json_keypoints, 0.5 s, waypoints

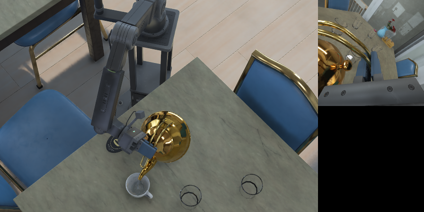R 539 115 975, 37 93 -6, 60 -19 77, 6. Camera 1130 232 2674, -41 -7 -91, -21 98 2
{"arm": {"points": [494.1, 3.8, 982.4, 530.8, 117.5, 965.0, 546.3, 112.6, 984.8]}}

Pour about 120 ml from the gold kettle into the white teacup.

{"arm": {"points": [493.9, 3.8, 984.0, 532.0, 117.0, 968.9, 544.4, 113.1, 984.1]}}
